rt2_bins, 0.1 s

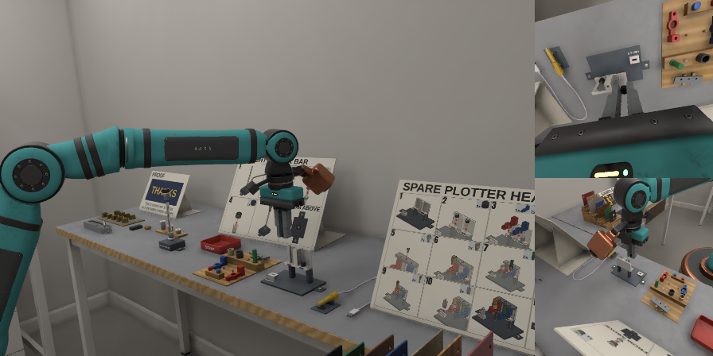R 844 -115 133, 0 0 -100, -32 95 0, 12. Camera 286 -1141 491, 45 88 -18, 88 -46 -8

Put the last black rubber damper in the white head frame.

0 129 126 125 128 129 128 255
